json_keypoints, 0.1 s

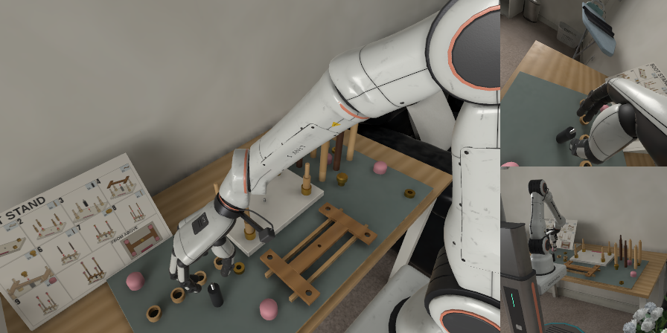R 468 225 138, 0 0 -100, 35 94 0, 49, tips 21 31 177, 34 101 179, 9 102 178, -14 57 93, -31 56 84. Base. Camera 84 351 781, 62 -45 -65, -65 -76 -9
{"arm": {"points": [467.9, 225.1, 258.2, 455.8, 192.9, 138.1, 480.2, 257.5, 138.2], "thumb": [21.1, 31.1, 177.0], "index": [34.1, 101.3, 178.6], "middle": [9.0, 101.7, 178.1], "ring": [-14.0, 56.9, 93.4], "little": [-30.5, 55.5, 84.3]}, "base": [0.0, 0.0, 0.000]}

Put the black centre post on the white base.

{"arm": {"points": [468.0, 224.8, 240.8, 458.0, 198.2, 120.8, 478.1, 251.4, 120.8], "thumb": [21.1, 37.0, 177.0], "index": [34.1, 93.3, 178.7], "middle": [9.0, 96.8, 178.1], "ring": [-14.0, 56.9, 93.5], "little": [-29.8, 55.6, 83.8]}}
